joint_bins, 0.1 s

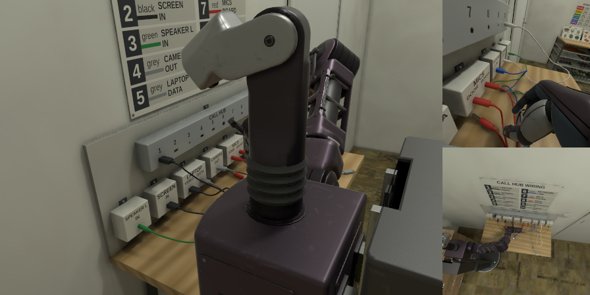R joints -6 125 -34 113 -130 47 -18, 382 -554 965, 50 -8 -87, -17 -99 -1, 12, tips 12 22 105, 13 57 105, 5 37 62, -9 34 56, -18 32 50. Torso joints 621. Base. Camera -82 302 1422, 51 -76 -40, -84 -54 -5

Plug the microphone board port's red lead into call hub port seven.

123 126 134 125 129 131 127 42 128 128 128 128 128 128 128 128 128 128 128 128 128 128 128 128 128 128 128
